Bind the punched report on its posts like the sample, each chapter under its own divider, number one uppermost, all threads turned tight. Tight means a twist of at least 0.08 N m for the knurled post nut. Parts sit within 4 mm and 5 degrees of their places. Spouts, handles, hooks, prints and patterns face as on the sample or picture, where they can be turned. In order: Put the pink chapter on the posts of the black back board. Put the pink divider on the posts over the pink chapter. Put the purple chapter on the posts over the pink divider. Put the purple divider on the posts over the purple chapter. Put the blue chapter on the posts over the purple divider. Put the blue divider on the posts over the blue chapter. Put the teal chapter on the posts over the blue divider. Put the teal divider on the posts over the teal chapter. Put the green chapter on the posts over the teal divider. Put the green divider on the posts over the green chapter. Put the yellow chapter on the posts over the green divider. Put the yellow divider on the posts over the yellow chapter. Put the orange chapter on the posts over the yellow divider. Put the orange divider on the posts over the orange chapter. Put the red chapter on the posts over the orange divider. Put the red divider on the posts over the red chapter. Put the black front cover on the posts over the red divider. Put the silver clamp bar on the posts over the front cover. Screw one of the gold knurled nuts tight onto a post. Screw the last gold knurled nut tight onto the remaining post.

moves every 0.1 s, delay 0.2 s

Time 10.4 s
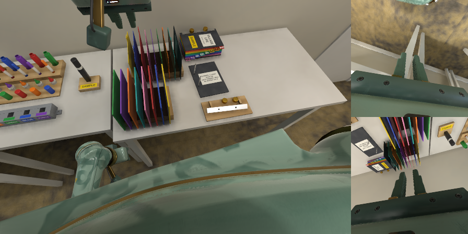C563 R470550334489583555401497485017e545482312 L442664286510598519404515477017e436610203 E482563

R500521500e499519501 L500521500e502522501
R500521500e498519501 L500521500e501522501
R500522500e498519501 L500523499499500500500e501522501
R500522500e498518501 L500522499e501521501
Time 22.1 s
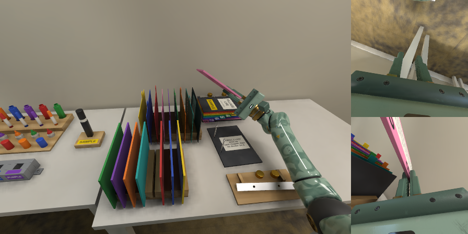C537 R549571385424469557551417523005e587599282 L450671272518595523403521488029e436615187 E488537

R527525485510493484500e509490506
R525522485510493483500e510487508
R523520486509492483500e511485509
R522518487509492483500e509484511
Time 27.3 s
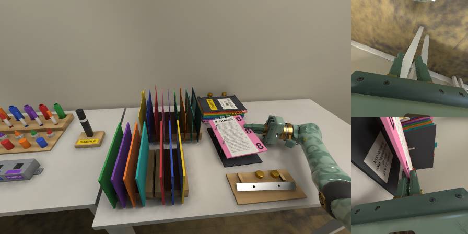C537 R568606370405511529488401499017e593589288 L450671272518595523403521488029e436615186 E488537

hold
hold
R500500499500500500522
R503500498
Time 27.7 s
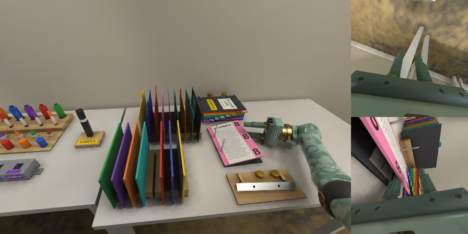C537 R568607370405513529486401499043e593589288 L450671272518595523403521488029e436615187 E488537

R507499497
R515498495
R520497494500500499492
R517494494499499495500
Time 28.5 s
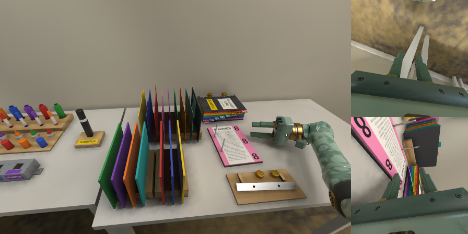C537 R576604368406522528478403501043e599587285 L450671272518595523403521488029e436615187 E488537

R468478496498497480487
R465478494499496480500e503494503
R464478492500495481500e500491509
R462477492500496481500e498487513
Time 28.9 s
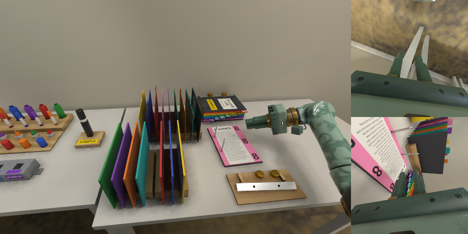C537 R564596366415548523451413503016e602585284 L450671272518596523403521488029e436615187 E488537

R460477491501496481500
R457478491503496481500
R455478491504496481500
R453478491504496481500e481480527
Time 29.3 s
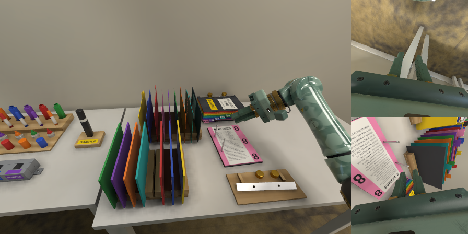C537 R548587363431570518429430499016e600579291 L450671272518596523403521488029e436615187 E488537

R452479491505496482500e474479529
R451481491506497482500e470478529
R450482492506499482500e465475529
R449484493507500483500e460474528
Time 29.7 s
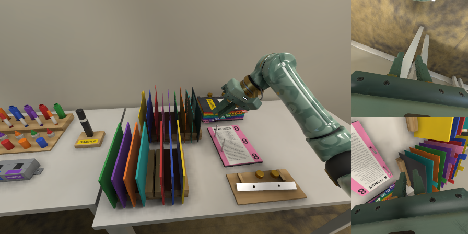C537 R528578360451585520413452491016e591570302 L450671272518596523403521488029e436615187 E488537

R448486494508501483500e455473525
R448489495508502483500e450473521
R448492496508503484500e447473516
R452496498508504485500e447476511
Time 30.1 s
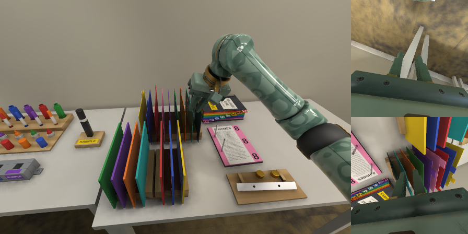C537 R507572357474592529403477487016e572558313 L450670272518596523403521488029e436615186 E488537

R459499499508505487500e451481506
R471501500506504491500
R482501500503502496500
R493500500501501499500
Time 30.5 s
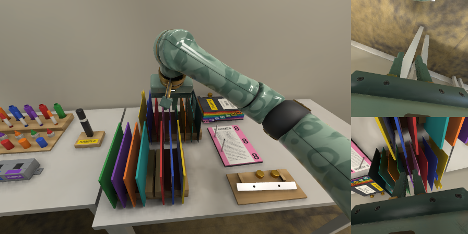C537 R487571357497591541400500493016e553550316 L450670272518595523403521488029e437615186 E488537

hold
R500500499
R500500499
hold
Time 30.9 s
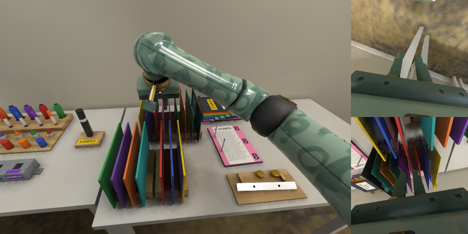C537 R485571357499591542400501494016e550549316 L450670272518595523403521488029e436615186 E488537

hold
R500507503
R501514507500499500500
R501521510
R501524511
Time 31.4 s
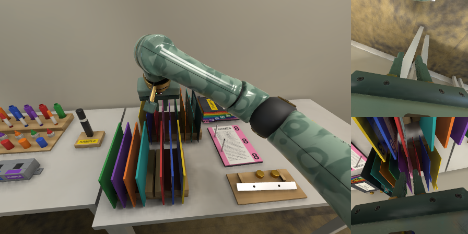C537 R485574358498591542400501493016e550552316 L450670272518595523403521488029e436615186 E488537

R500524510
R500520509
R500515507
R500510505
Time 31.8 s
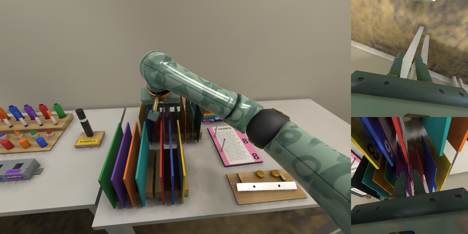C537 R485583363498591542400501493016e550558314 L450670272518595523403521488029e436615186 E488537

R500505502
hold
hold
R500499499500500500484
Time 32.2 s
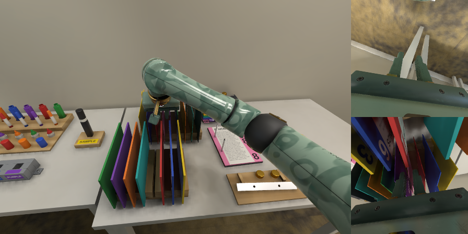C537 R485586364498591542400501493016e549560314 L450670272518595523403521488029e436615186 E488537

hold
hold
R500499500
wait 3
R500496499
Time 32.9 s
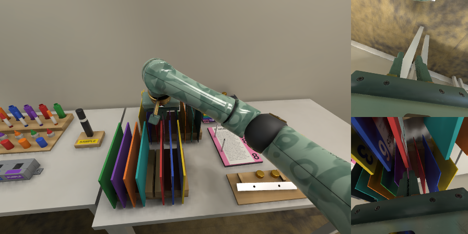C537 R485586364498591542400501493002e549560314 L450670272518595523403521488029e436615186 E488537

R500491499
R500482500
R500474500
R500464499500500501500
R501458498500500504500e500478503
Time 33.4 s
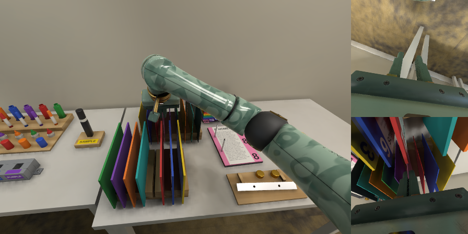C537 R485581364498591542400501493002e549556315 L450670272518595523403521488029e436615186 E488537

R506455498499500509500e509482503
R511456497499499513500
R518460496498499516500
R523462494498498518500
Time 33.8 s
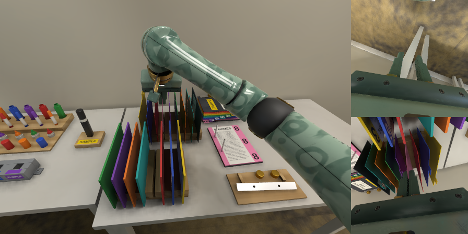C537 R487564363490591541401493493002e553548316 L450671272518595523403521488029e437615187 E488537

R528466493498498518500
R531470492498498518500
R535475492498498519500e539513492
R538480492498497519500e539518489
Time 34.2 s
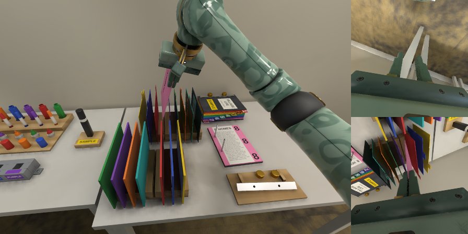C537 R497549361467586538406468491002e568547315 L450670272518595523403521488029e436615186 E488537

R542486491498497519500e541522485
R543493491498497518500e541525482
R545500491498498518500e539530477
R545506491498498518500e537534472
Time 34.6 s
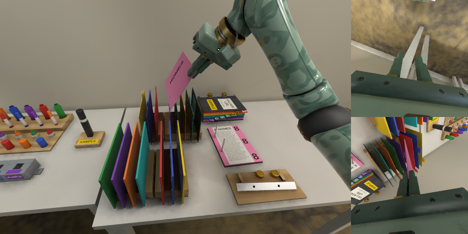C537 R513542357443575534419443488002e585556309 L450671272518595523403521488029e436615187 E488537

R546512491498497519500e533538468
R545518491498497518500e528540465
R544524492498498518500e522540463
R542527492498499517500e515539462
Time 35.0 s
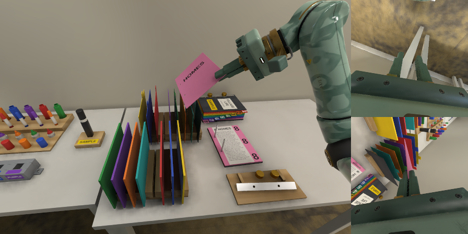C537 R531544353424557531437423487002e599571297 L450671272518595523403521488029e436615187 E488537

R541531491498499516500e509538463
R539534492498499515500e503535465
R537538493497500514500e500531467
R536539493497500513500e498526469
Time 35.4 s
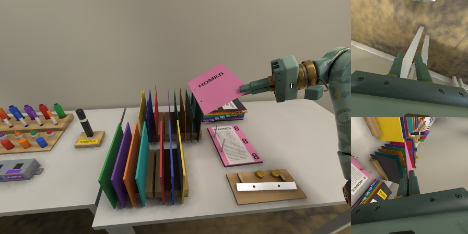C537 R549555350412538528458410487002e603587281 L450670272518595523403521488029e436615186 E488537

R534541492497500511500e497523471
R533543492496501510500e496519474
R531544492496502509500e496516477
R529543492496502508500e497512480
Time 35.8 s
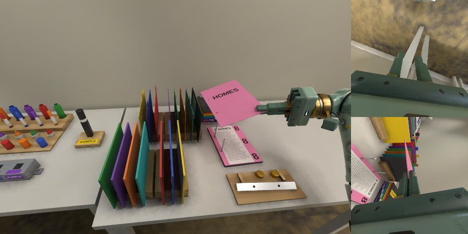C537 R564571347406522527474404491002e602596270 L450670272518595523403521488029e436615187 E488537

R524538492496502506500e499509484
R519531494497502504500e500506488
R512521495498501502500e500503493
R507512497
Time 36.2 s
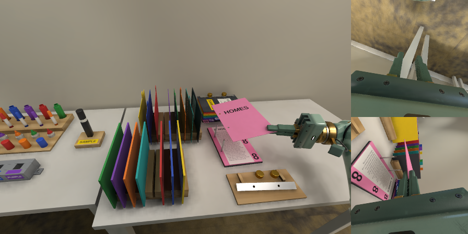C537 R575587344405514529485401496002e601600263 L450671272518595523403521488029e436615187 E488537

R503505498499500500500
hold
R500500500
hold
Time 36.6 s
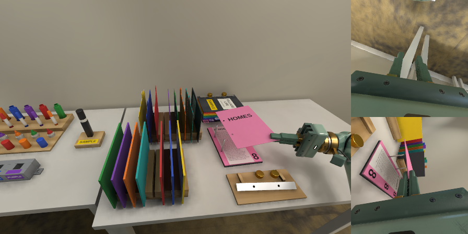C537 R578592342405513530486401498002e601601262 L450671272518595523403521488029e436615187 E488537

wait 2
R495500499
R490502499500500501500
R487504499
R487506499
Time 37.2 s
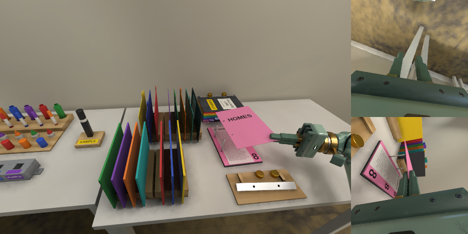C537 R576592343405513530486401498002e600602261 L450671272518595523403521488029e436615187 E488537

R490507499
R494507499
R497506499
R499505500
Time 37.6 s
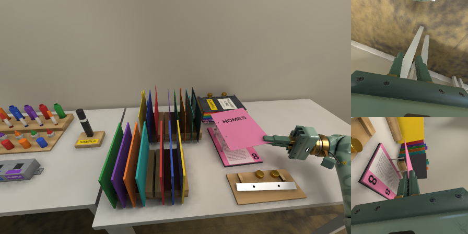C537 R572595342405512530487401498002e597604261 L450671272518595523403521488029e436615187 E488537

R500505500
R500505500
R500506500
R500507500
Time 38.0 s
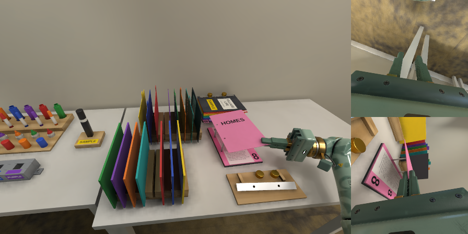C537 R571597342405512530487401498002e596604260 L450671272518595523403521488029e436615187 E488537

hold
hold
hold
R499502500499500499500e497502501
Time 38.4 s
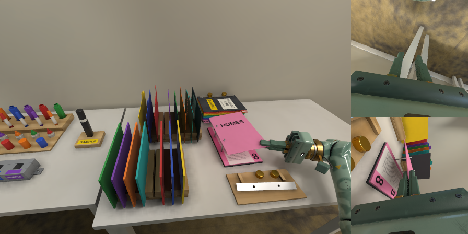C537 R571599342405512530487401498002e596605260 L450671272518595523403521488029e436615187 E488537

R499505500498500497510
R499506500497500496500
R500506500496500496534
R500504500
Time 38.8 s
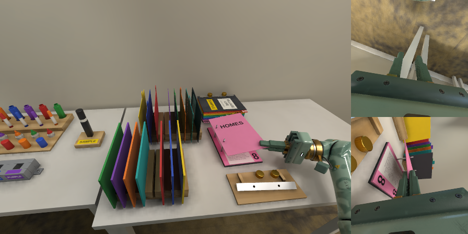C537 R571601342406516529483401501012e596605260 L450670272518596523403521488029e436615186 E488537

R500502500499500499500
hold
R500499499500500499528
hold
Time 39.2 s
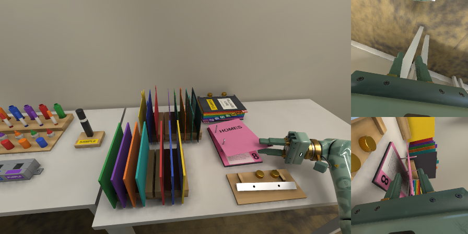C537 R571602343406519529481402503037e596605260 L450670272518595523403521488029e436615186 E488537

R501499500500500500500
hold
R501500500500500500515
R505500498
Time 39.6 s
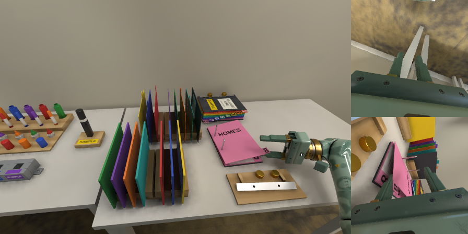C537 R571602343406519529481402504065e597604260 L450670272518595523403521488029e436615186 E488537

R511499496
R519499493
R524498491500500500496
R522496491499499498500
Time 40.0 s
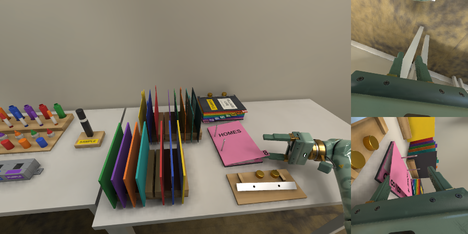C537 R576602341406519529481402504080e599603259 L450670272518595523403521488029e436615186 E488537

R514492491498498495482
R497487491496496491500e512491498
R481482491495494487483e511490500
R467479492495493484500e511488504
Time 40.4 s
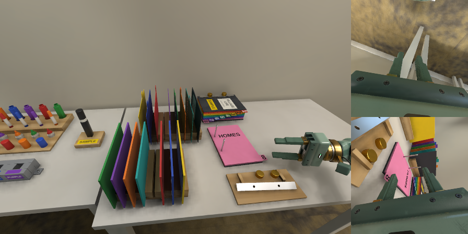C537 R581599337407527526474404506058e605599257 L449670272518596523403521488029e436615187 E488537

R459478492495492483482e512485509
R454479492495492483500e510483516
R451480493496492483494e508480523
R449480494498493483500e505478529
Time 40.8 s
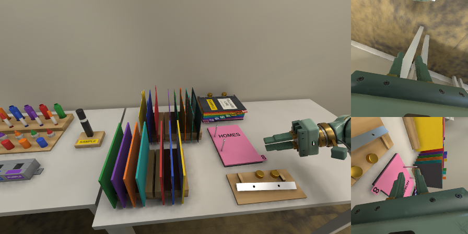C537 R565591334414550513451413509023e610593261 L450671272518596523403521488029e436615187 E488537

R449481494500493483500e501477535
R449482494501493484500e495477539
R449484495502494485500e487478543
R448485496503495485500e479479545
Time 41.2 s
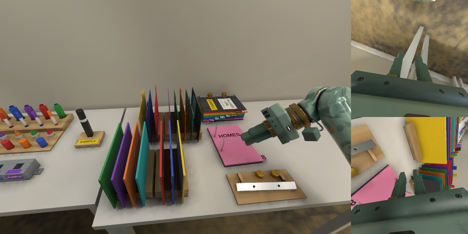C537 R544583332428569504431428504017e611583275 L450671272518596523403521488029e436615187 E488537

R447485496504495485500e470480547
R446486496505496486500e464479546
R446488496506497487500e458479544
R446489496507497487500e453477541
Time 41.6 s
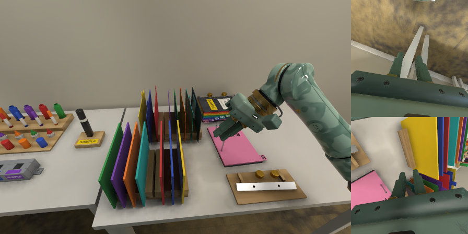C537 R523578330445583503417445496017e600575294 L450671272518596523403521488029e436615187 E488537

R445490497508498486500e448474537
R444492497509499487500e445472532
R444493496510500487500e442472526
R445495496510501487500e439472521
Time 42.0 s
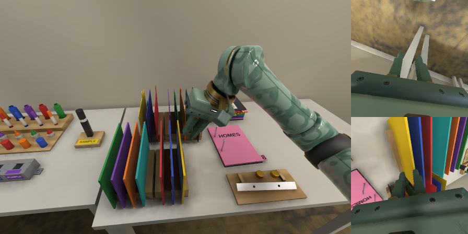C537 R500574329462592511408463489017e580564309 L450671272518595523403521488029e436615187 E488537

R444496496511502488500e437471514
R444500495512504488500e436473507
R446501495513505488500e435473500
R451503495512505489500e439477495
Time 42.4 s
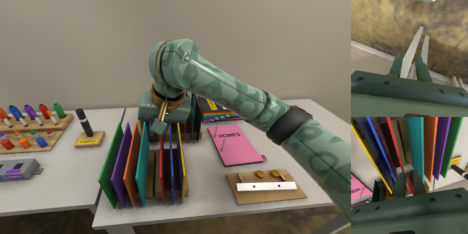C537 R478574328481595525402483488017e554553316 L450671272518596523403521488029e436615186 E488537

R457503495511505491500e447478491
R470503496508504494500e462481491
R482501497506502497500e478486494
R492501499e490493497
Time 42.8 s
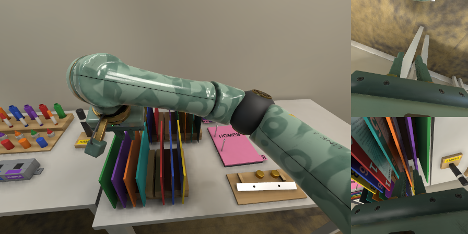C537 R461575326496592540400498494017e533543313 L450671272518595523403521488029e437615187 E488537

R497500500501500500500e497498499
hold
hold
R500505501
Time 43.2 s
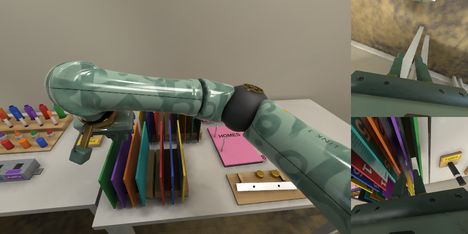C537 R459575326497591542400500494017e530541312 L450671272518595523403521488029e436615187 E488537

R500510503
R499514506
R499515507
R499515507
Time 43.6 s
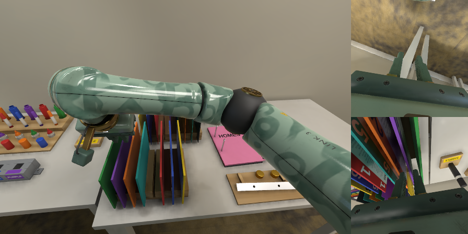C537 R459579327497591542400500494017e531544312 L450671272518595523403521488029e436615187 E488537

R500514506
R500510504
R500506503
R500503501
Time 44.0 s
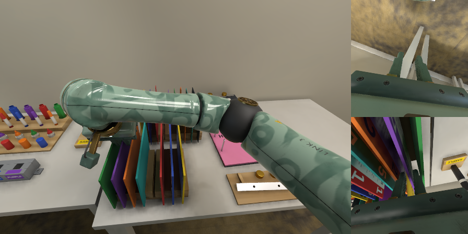C537 R458585330497591542400500494017e531549312 L450671272518595523403521488029e436615186 E488537

hold
hold
R501499500500499499483
hold
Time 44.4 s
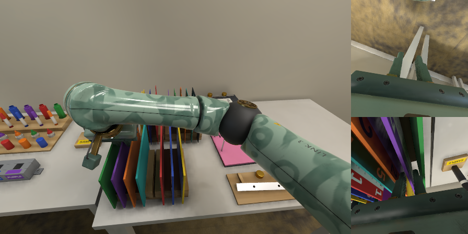C537 R458586330497591542400500494017e531550312 L450671272518595523403521488029e436615187 E488537

R500500500500500500500
hold
hold
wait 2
R500496500
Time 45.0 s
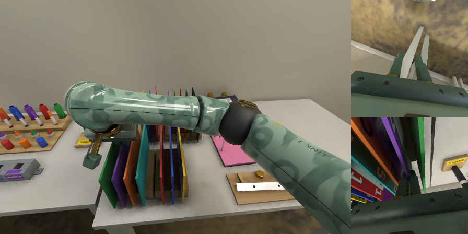C537 R458586330497591542400500494005e531550312 L450671272518595523403521488029e436615187 E488537

R500491500e499497500
R500482500e500489501
R501473499500500502500e501483502
R503461501498500505500e506480503
R506454502497499508500
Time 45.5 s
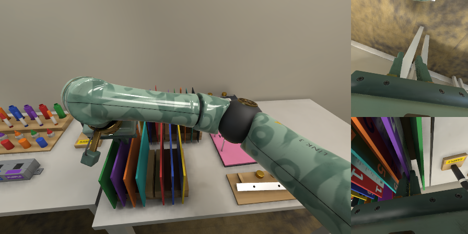C537 R458581330497591542400500494005e531546312 L450670272518595523403521488029e436615186 E488537

R512452506495498513500
R519452508494498516500
R526455512493498517500e539499508
R531460513494497518500
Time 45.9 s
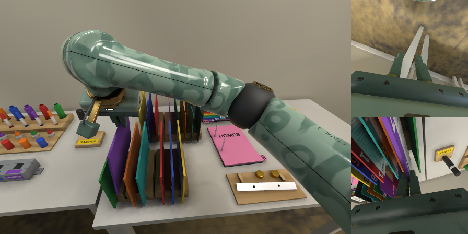C537 R462563332483591537401485492005e540539315 L450671272518595523403521488029e437615187 E488537

R535468515494497518500
R540473516494497518500
R543480516494497518500e542524498
R544487516495497518500e541531494
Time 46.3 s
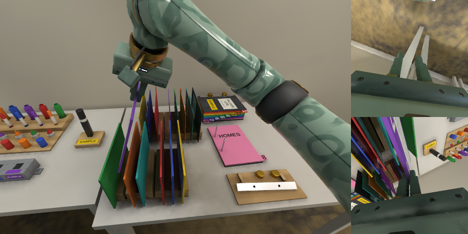C537 R475547338458587527409459491005e558543317 L450670272518595523403521488029e436615186 E488537

R545494517495497518500e539535490
R546498517495497518500e538536486
R547503517496497519500e534537483
R547507516496498519500e531538480
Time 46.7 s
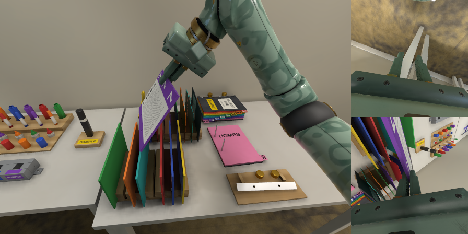C537 R494542345436574519424436490005e575557313 L450670272518595523403521488029e436615186 E488537

R547512516497499518500e526537478
R547515516497500518500e522535477
R546518516497500518500e517533476
R545520516498501517500e513530477
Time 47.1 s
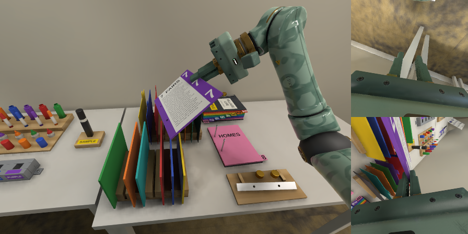C537 R513545351417555514444418492005e586572304 L450670272518595523403521488029e436615186 E488537

R545523516498502516500e509527478
R544526515498503516500e506525479
R542528515499504515500e504522481
R541530515499505513500e502518484
